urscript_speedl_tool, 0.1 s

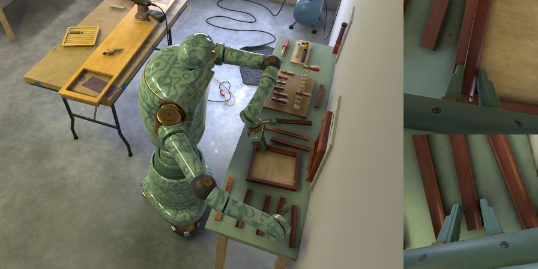R 301 1341 633, 17 89 41, 93 -1 -37, 31. L 301 1324 1050, 40 91 -10, -26 1 -96, 23. Camera 1361, 0 76 65, 100 0 0

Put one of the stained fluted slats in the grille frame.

speedl(in_tool([-0.001, 0.000, 0.000, 0.00, 0.00, 0.00]), a=5) # right
rq_move(221) # right
speedl(in_tool([0.000, 0.001, 0.000, 0.00, 0.00, 0.00]), a=5) # left
rq_move(168) # left
